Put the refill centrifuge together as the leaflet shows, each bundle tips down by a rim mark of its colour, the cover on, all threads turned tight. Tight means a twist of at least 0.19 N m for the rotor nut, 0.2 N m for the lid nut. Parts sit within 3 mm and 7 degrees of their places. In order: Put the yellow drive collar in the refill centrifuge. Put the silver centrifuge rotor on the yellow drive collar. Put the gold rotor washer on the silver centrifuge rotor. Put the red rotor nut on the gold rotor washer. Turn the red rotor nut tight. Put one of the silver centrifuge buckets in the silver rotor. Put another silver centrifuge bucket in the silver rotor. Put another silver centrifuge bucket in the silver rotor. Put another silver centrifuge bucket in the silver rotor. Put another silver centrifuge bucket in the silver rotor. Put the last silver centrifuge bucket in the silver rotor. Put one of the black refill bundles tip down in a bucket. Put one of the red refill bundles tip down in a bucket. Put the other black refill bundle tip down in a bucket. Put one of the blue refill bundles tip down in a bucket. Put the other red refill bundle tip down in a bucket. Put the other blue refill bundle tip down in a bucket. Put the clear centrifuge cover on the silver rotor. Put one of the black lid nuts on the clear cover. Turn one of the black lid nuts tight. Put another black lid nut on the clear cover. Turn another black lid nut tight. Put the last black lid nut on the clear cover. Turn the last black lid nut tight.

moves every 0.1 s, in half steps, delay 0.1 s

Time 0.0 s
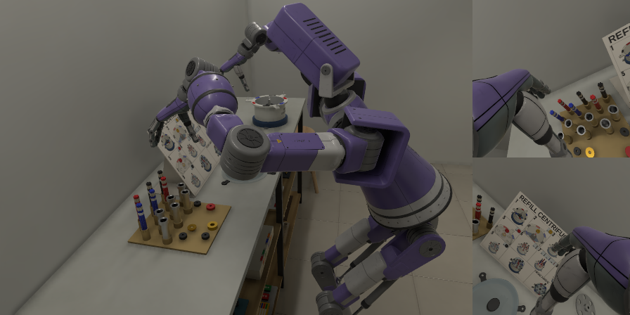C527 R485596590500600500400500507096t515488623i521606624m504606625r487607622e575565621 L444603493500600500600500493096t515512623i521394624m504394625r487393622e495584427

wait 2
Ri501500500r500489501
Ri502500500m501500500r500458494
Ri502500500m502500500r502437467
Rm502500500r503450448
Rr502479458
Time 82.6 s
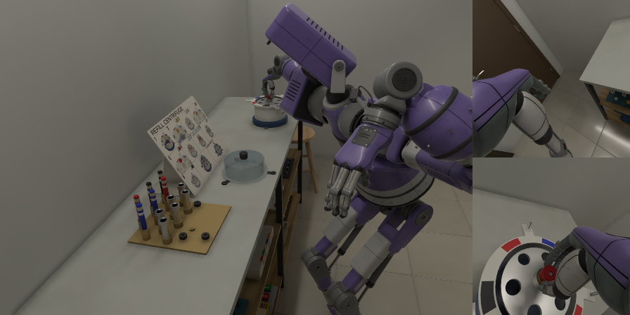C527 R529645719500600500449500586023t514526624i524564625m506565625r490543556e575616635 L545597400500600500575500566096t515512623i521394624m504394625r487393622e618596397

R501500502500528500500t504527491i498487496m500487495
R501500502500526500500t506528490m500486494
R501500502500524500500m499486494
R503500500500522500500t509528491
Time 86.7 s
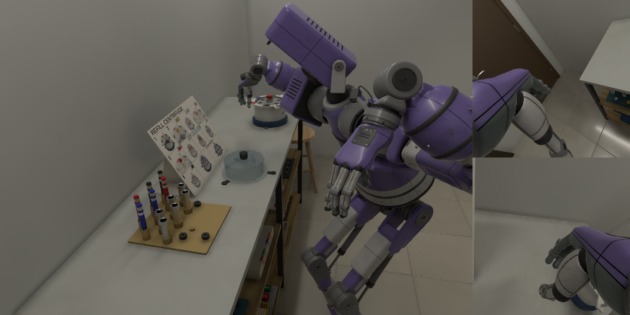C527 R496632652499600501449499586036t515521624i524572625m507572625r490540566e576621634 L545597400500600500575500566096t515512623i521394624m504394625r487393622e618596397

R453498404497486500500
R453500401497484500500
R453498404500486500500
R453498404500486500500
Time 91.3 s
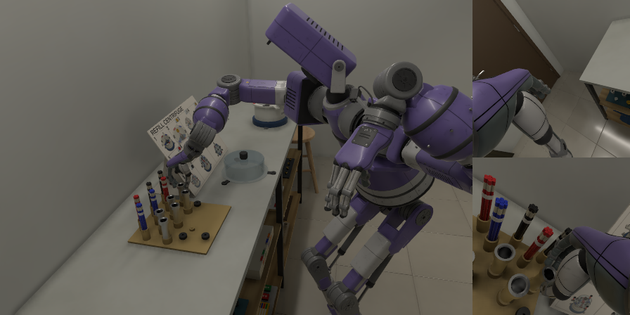C527 R435658523499600500407499537027t515525624i524567625m507567626r490540566e483594584 L545597400500600500575500566096t515512623i521394624m504394625r487393622e618596397

Rt500501500i500499500m500499499
Rt501511498i499497499m499496498r500500499
Rt502521495i499494498m499494497r500500497
Rt502524493i499490497m499490496
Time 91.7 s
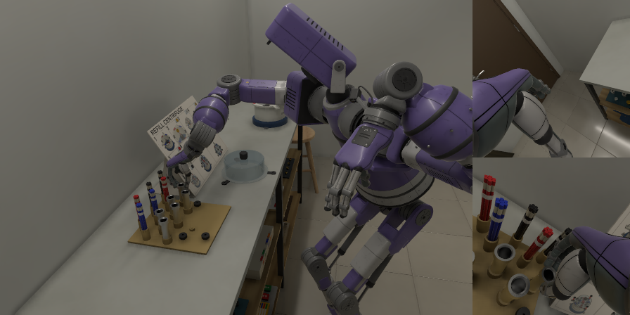C527 R435658523499600500407499537025t515525624i524565625m506565625r490540565e483594584 L545597400500600500575500566096t515512623i521394624m504394625r487393622e618596397

Rr500500497
Ri498488496m500488495r500500497
hold
Rr500500497
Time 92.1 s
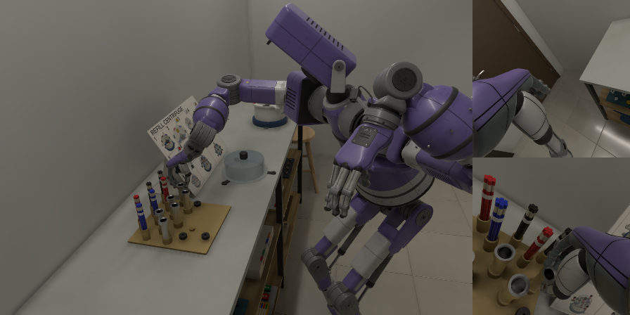C527 R435658523499600500407499537022t514527624i524564625m506565625r490540561e483594584 L545597400500600500575500566096t515512623i521394624m504394625r487393622e618596397

hold
Rt503522493r500501497
hold
Re499480493
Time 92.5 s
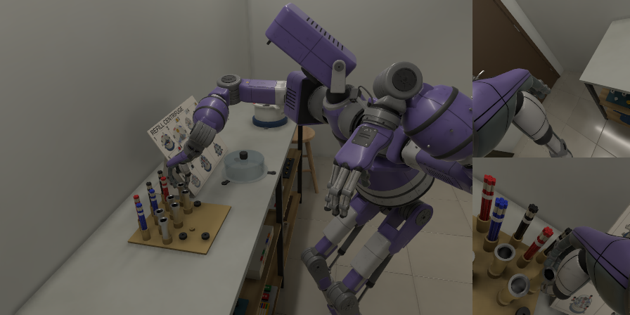C527 R435658523499600500407499537022t514527624i524564625m506565625r490541558e483594584 L545597400500600500575500566096t515512623i521394624m504394625r487393622e618596397

Rm500489496r500501499e500468490
R500484500
R501454502
R500426510r500501499
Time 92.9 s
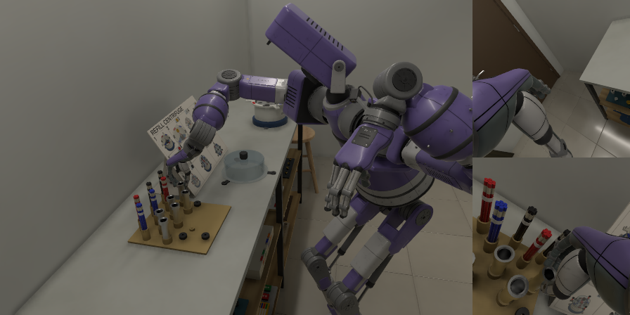C527 R435656523499600500407499537022t514527624i524564625m506565625r490542557e483590583 L545597400500600500575500566096t515512623i521394624m504394625r487393622e618596397

R502408519502504499500
R504400530502506499500
R506400542500508500500
R507406553500510500500
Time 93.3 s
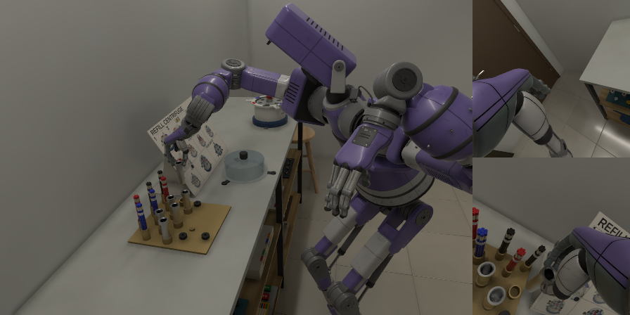C527 R436636528499600500408499540022t514527624i524564625m506565625r490543556e487581587 L545597400500600500575500566096t515512623i521394624m504394625r487393622e618596397

R509416565502512499500
R512430578502514499500e532486552
R515446591500516500500e536502563
R517464597500518500500
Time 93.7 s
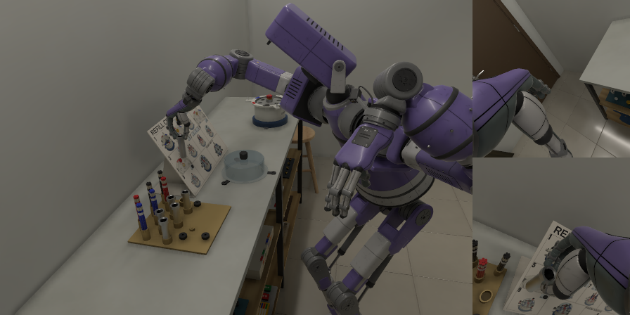C527 R439618544499600500412499548022t514527624i524564625m506565625r490543556e494574598 L545597400500600500575500566096t515512623i521394624m504394625r487393622e618596397

R517468600502518499500
R518472601502518499500
R521478604502520499500
R522486603502520499500
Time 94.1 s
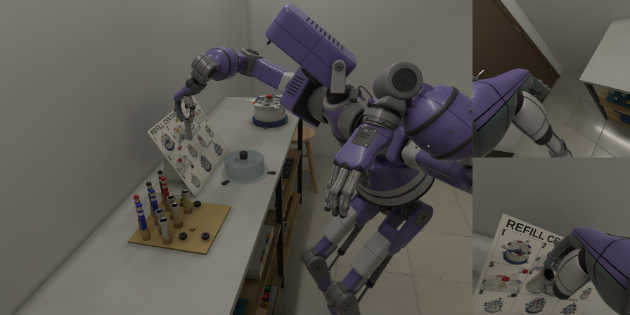C527 R443612566500600500420499560022t514527624i524564625m506565625r490543556e503576612 L545597400500600500575500566096t515512623i521394624m504394625r487393622e618596397

R525492603500520500500
R527496602500520500500
R531500604502520499500
R531504601502520499500
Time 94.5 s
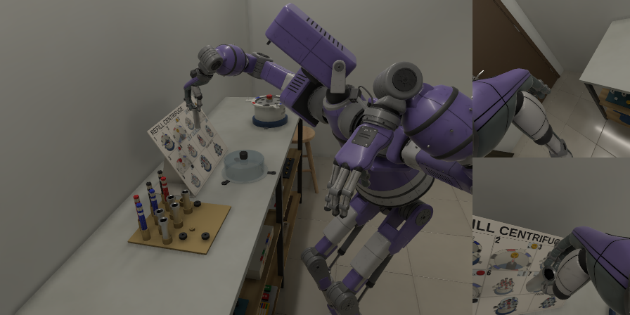C527 R448610589500600500430500571022t514527624i524564625m506565625r490543556e514583623 L545597400500600500575500566096t515512623i521394624m504394625r487393622e618596397

R535508603502520499500
R532508583502518499500
R522506552500512500500
R509502524
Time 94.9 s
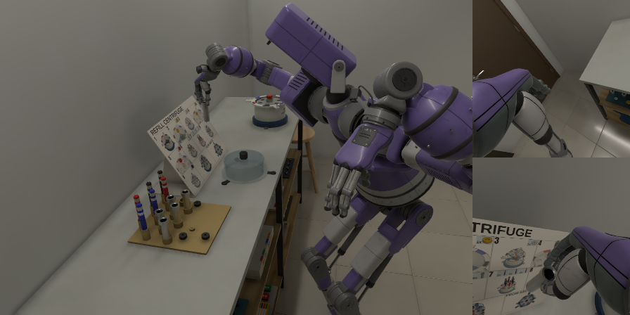C527 R456612609500600500441500580022t514527624i524564625m506565625r490543556e524593631 L545597400500600500575500566096t515512623i521394624m504394625r487393622e618596397

R505502516502502499500
R507504518502504499500
R506504521501504502500
R508502519501504502500
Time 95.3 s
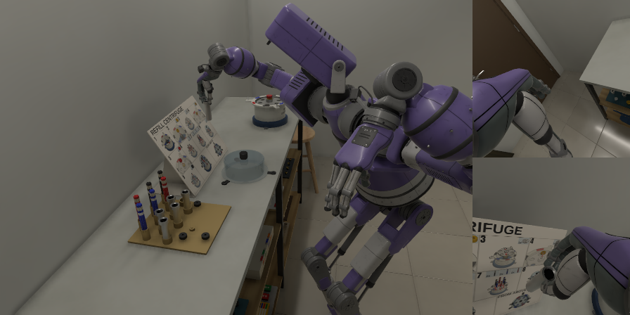C527 R457612613500600500443500582022t514527624i524564625m506565625r490543556e526596632 L545597400500600500575500566096t515512623i521394624m504394625r487393622e618596397

R510500518500504500500e508508504
R508498516500504500500e508504504
R507500518500504500500
R509502521502506499500e509508505
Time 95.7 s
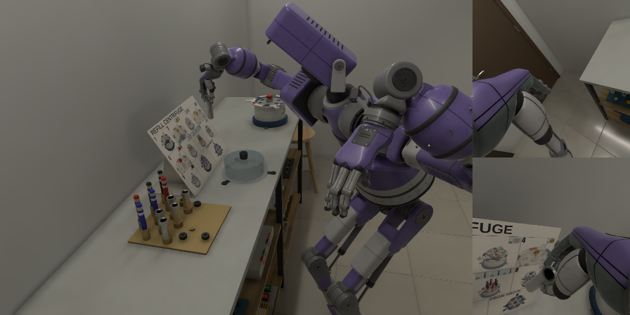C527 R459612617500600500445500584022t514527624i524564625m506565625r490543556e529598633 L545597400500600500575500566096t515512623i521394624m504394625r487393622e618596397

R524504545502510499500t504522493i498488496e527512511
R541508575500516500500
R550510593500520500500
R554510595500520500500
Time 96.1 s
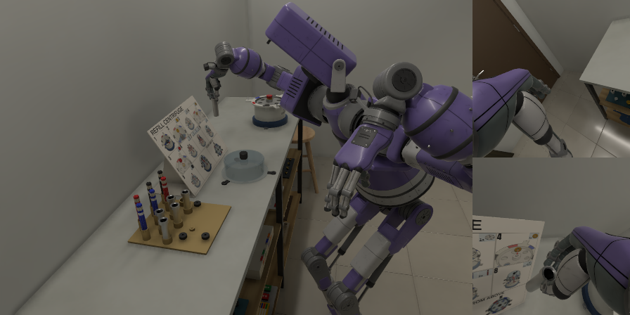C527 R465614629500600500453500588022t515527624i524564625m506565625r490543556e535600636 L545597400500600500575500566096t515512623i521394624m504394625r487393622e618596397

R556510591500520500500
R559510588500522500500
R561510584502520499500
R564510585502520499500e586464507 Le498500501
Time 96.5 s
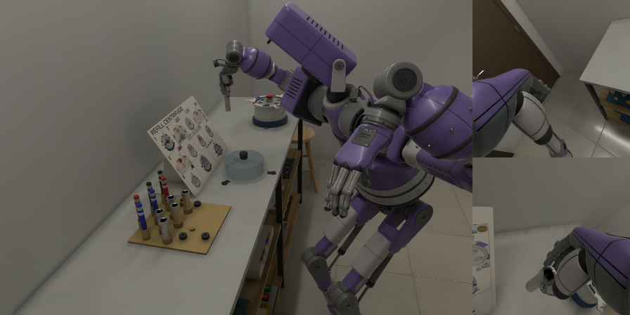C527 R478616650500600500468500595022t515527624i524564625m506565625r490543556e548607638 L545597400500600500575500566096t515512623i521394624m504394625r487393622e618596397

R567510582502520499500e586458504
R574508587503522500500e577480499
R573508583501520502500
R573510580500520500500
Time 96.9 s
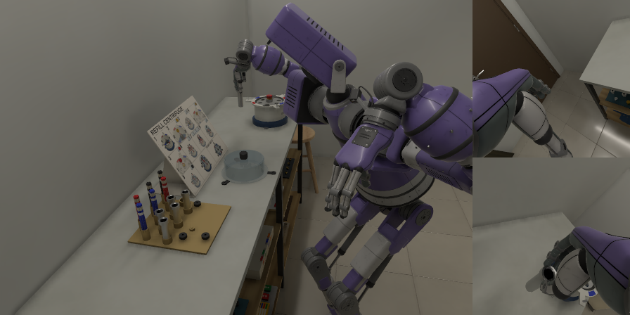C527 R493618668500600501483499598022t515527624i524564625m506565625r490543556e564603639 L545597400500600500575500566096t515512623i521394624m504394625r487393622e618597397

R574510574500520500500
R578510576500520500500
R578510576500520500500
R578510573502520499500
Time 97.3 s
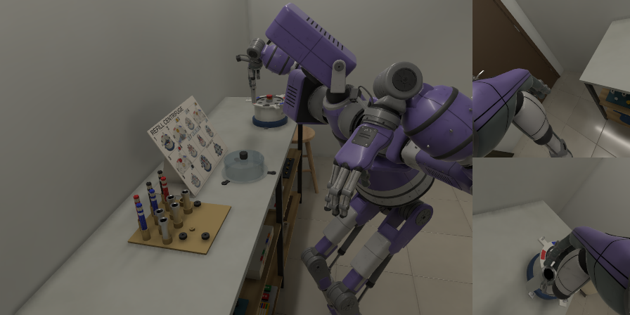C527 R510620685500600500497500600022t515527624i524564625m506565625r490543556e573605637 L545597400500600500575500566096t515512623i521394624m504394625r487393622e618597397

R579510572503520500500
R579510572503518500500
R577512569500518500500
R573514564500518500500
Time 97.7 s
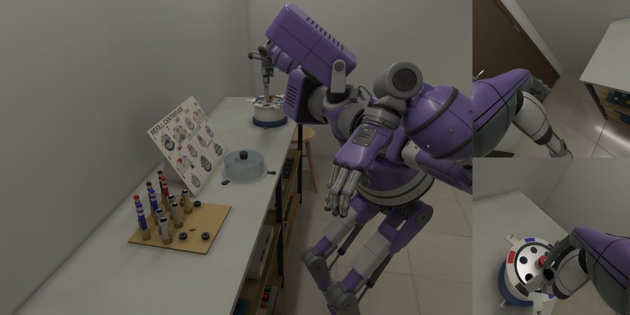C527 R527623701500600500512500599022t515527624i524564625m506565625r490543556e579606636 L545597400500600500575500566096t515512623i521394624m504394625r487393622e618597397

R555522548502514499500
R530530527
R513522513502504499500
R505508503
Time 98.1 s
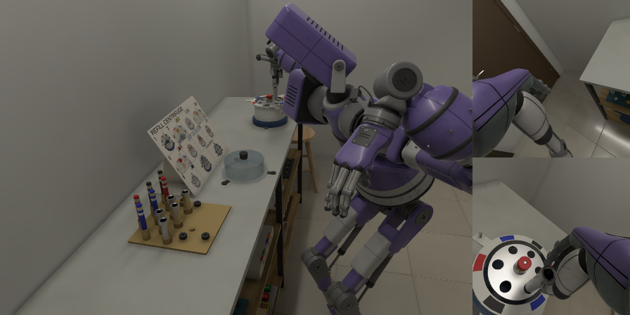C527 R538628710501600500520500598022t515527624i524564625m506565625r490543556e581607635 L545597400500600500575500566096t515512623i521394624m504394625r487393622e618597397

hold
hold
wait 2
R499502498
R499506498t502523493m500490497
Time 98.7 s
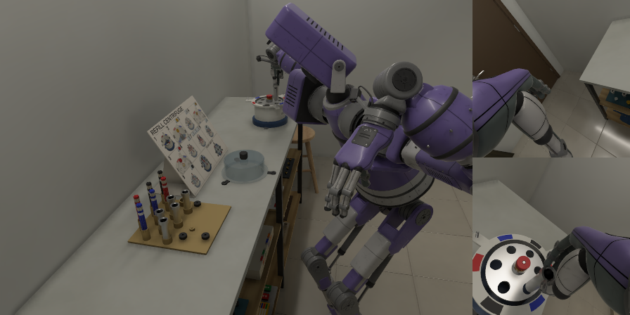C527 R538628710501600500521499598022t515527624i524564625m506565625r490543556e582608635 L545597400500600500575500566096t515512623i521394624m504394625r487393622e618597397

R499510498
R500510500
R500510500
R500512500
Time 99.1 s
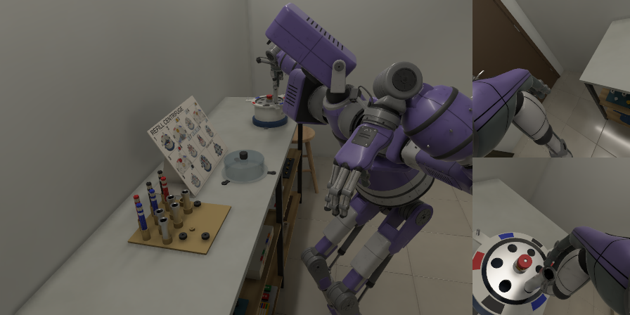C527 R538630710501600500521499598022t514527624i524564625m507565626r490543556e582609635 L545597400500600500575500566096t515512623i521394624m504394625r487393622e618597397

R500512500
R500512500
R500510500
R500500500
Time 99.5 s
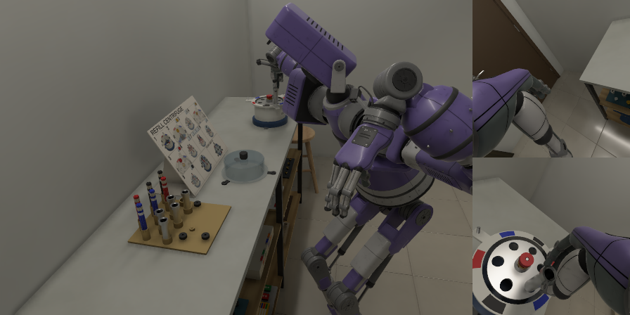C527 R538632710501600501521499598022t514527624i524564625m507565626r490543556e582610634 L545597400500600500575500566096t515512623i521394624m504394625r487393622e618597397

hold
hold
hold
hold
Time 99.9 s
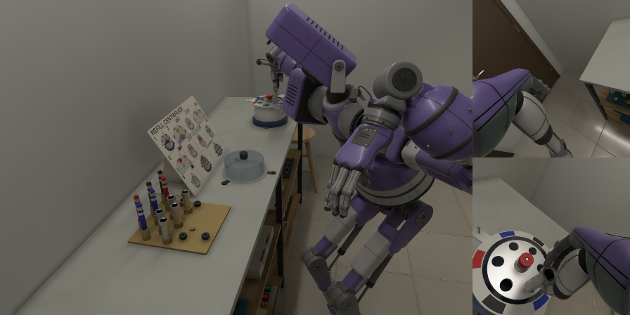C527 R538632710501600500521499598022t514527624i524564625m507565626r490543556e582610634 L545597400500600500575500566096t515512623i521394624m504394625r487393622e618597397

hold
R500490500
R500480500
R500484500t505522493m499488495
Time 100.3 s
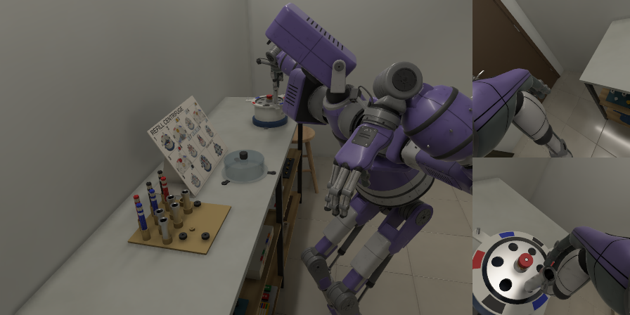C527 R538631710501600500521500598022t514527624i524564625m507565626r490543556e582610635 L545597400500600500575500566096t515512623i521394624m504394625r487393622e618597397

hold
hold
hold
R500502500
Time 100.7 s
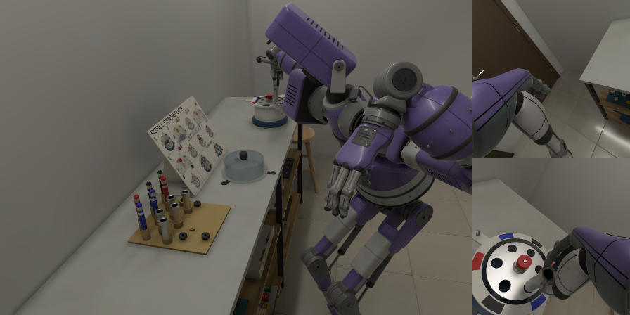C527 R538630710501600500521500598022t516527624i524564625m506564625r490543556e582609635 L545597400500600500575500566096t515512623i521394624m504394625r487393622e618597397

R501506502
R504510502
R504510502
R501510502
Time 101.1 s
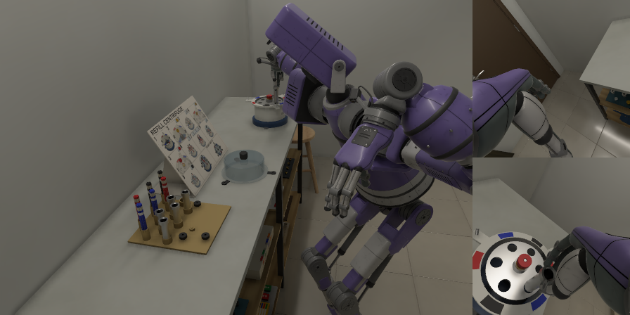C527 R538631710501600500521500598022t516527624i524564625m506564625r490543556e582609635 L545597400500600500575500566096t515512623i521394624m504394625r487393622e618597397

R500512500
R500512500
R500508500
R502504499t502523492m500490496
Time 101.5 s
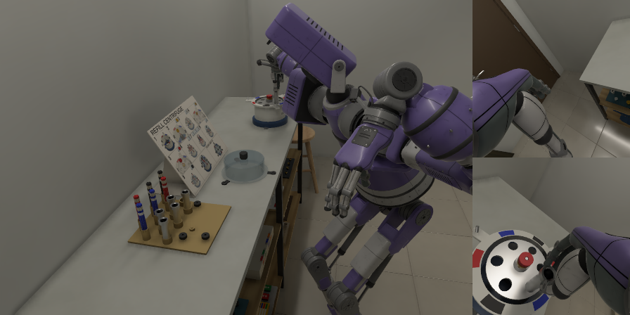C527 R538633710501600500521500598022t516527624i524564625m506564625r490543556e582610634 L545597400500600500575500566096t515512623i521394624m504394625r487393622e618597397

hold
R500500500
hold
R497510500
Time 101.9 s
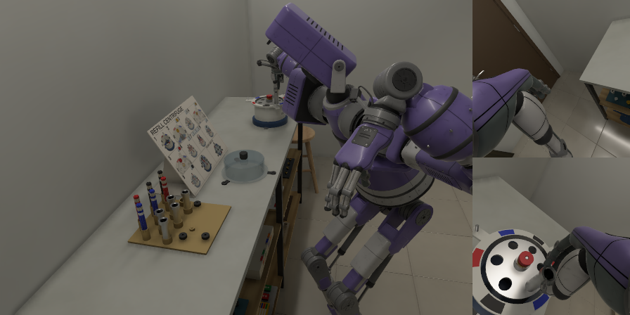C527 R538634710501600500521500598022t515527624i524564625m507565625r490543556e583611634 L545597400500600500575500566096t515512623i521394624m504394625r487393622e618597397

R497530500500500497500
R497546500502500496500
R500552500
R501550502
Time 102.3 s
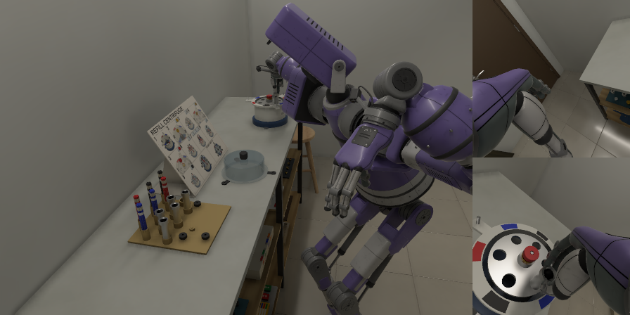C527 R538641710503600501521498598022t515527624i524564625m507565625r490543556e583613634 L545597400500600500575500566096t515512623i521394624m504394625r487393622e618597397

R501548502
R501536502
hold
R500502500
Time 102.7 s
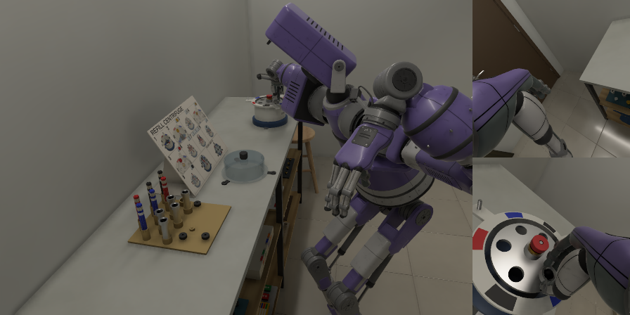C527 R538650710503600501521498598022t515527624i524564625m507565625r490543556e584618632 L545597400500600500575500566096t515512623i521394624m504394625r487393622e618597397

hold
R500500500
Rt501513497i498493498m500494498
Rt500501500i500499500m500499500
Rt500499500i500501500m500501500
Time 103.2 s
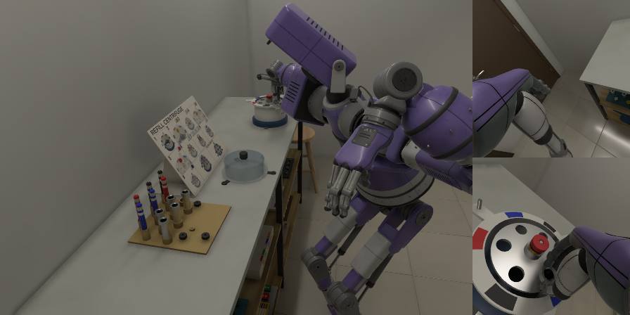C527 R538650710503600501521498598023t515526624i524564625m507565626r490543556e584618632 L545597400500600500575500566096t515512623i521394624m504394625r487393622e618597397

Rt500499500i500502500m500501500
Rt500499500i500502500m500502500
Rt500498500i500502500m500502500
Rt500497500i500503500m500503500
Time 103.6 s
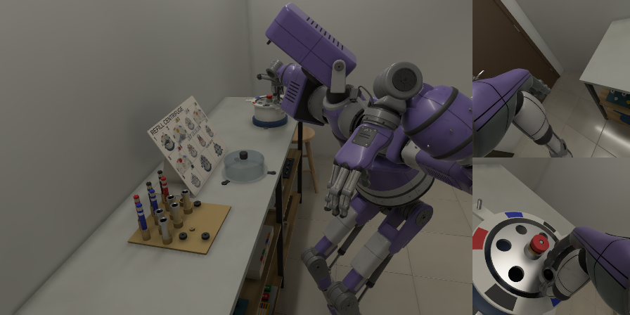C527 R538650710503600501521498598028t515524624i524567625m507567626r490543556e584618632 L545597400500600500575500566096t515512623i521394624m504394625r487393622e618597397

hold
hold
Rt501501500i500501500m500502499r500499504
R497488497499498498500i500501500r500498506
R494460492r500497507
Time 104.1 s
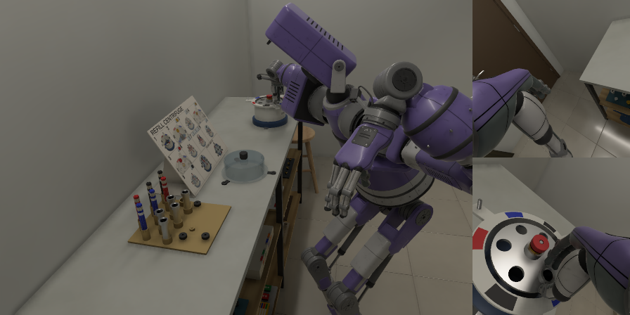C527 R538650710503600501521498598033t515522624i524569625m507570626r490542557e584618632 L545597400500600500575500566096t515512623i521394624m504394625r487393622e618597397

R481446474500494500500i499501500r500499505
R463458445500486500500r500500504e512490498
R446476425500480500500m499500500e516496495
R440492417498480501500
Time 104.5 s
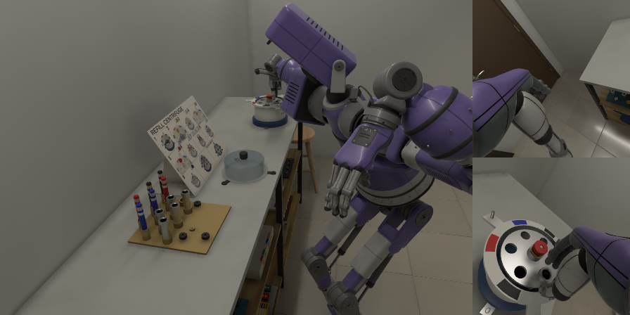C527 R534641704503600501515498599033t515523624i524571625m507571625r490540564e585615633 L545597400500600500575500566096t515512623i521394624m504394625r487393622e618597397

R439500416497478500500r500500501
R439502413497478500500
R438502411498478501500
R439502413498478501500
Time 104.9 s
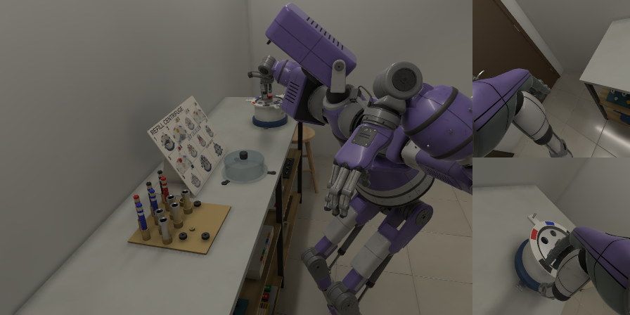C527 R521640685503600502499498600033t515523624i523571625m506571625r490540566e586617632 L545597400500600500575500566096t515512623i521394624m504394625r487393622e618597397

R441502412497478500500
R441502412497478500500e476498509
R441502412498478501500e472494510
R443502412498478501500e473486512
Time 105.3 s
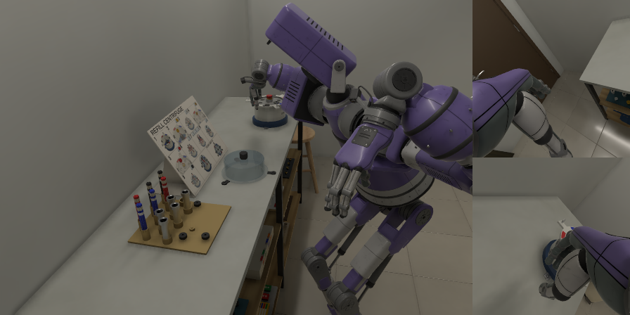C527 R508640666502600502482499598033t515523624i523571625m506571625r490540566e582618633 L545597400500600500575500566096t515512623i521394624m504394625r487393622e618597397

R446502412497478500500e469470515
R445502408497478500500e459474516
R445502408498478501500e452486514
R448500411498478501500
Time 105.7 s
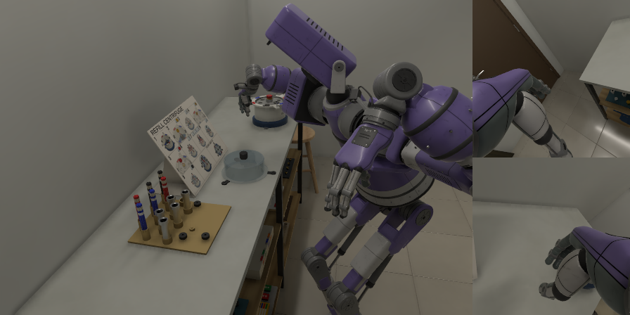C527 R495641646502600502466499594033t515523624i523571625m506571625r490540566e574613636 L545597400500600500575500566096t515512623i521394624m504394625r487393622e617597397

R448502408497478500500
R448500405498478501500
R451502406500478500500
R452502407499478498500
